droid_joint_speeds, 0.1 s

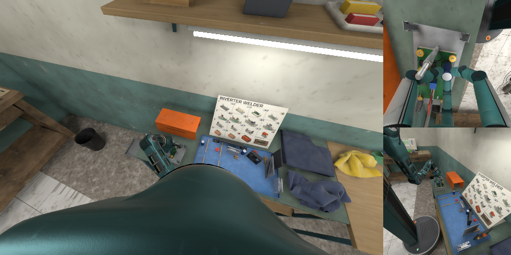R joints -48 8 99 -39 -97 -110, 372 218 80, 0 0 -100, -85 52 0, 18, tips 0 -17 151, 14 8 151, -15 9 151. Torso joints 782. Base. Camera 98 13 843, 53 10 -84, 19 -98 0

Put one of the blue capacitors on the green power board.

[0.06, -0.03, -0.05, 0.09, 0.13, 0.06, 0.85, 0.000, 0.000, 0.000, 0.000, 0.000, 0.000, 0.000, 0.000, 0.000, 0.000, 0.000, 0.000, 0.00]
